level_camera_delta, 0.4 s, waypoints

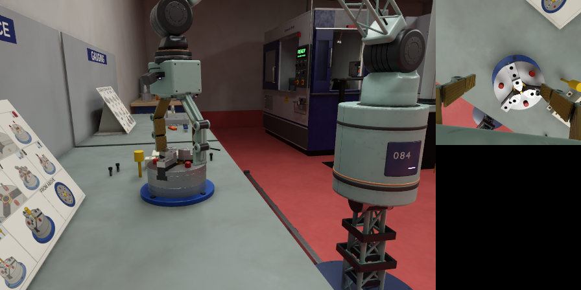R -104 198 737, 1 100 0, -63 0 78, 176. Camera 307, 0 22 98, 100 1 0

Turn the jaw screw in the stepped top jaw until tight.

R521501510499500501499
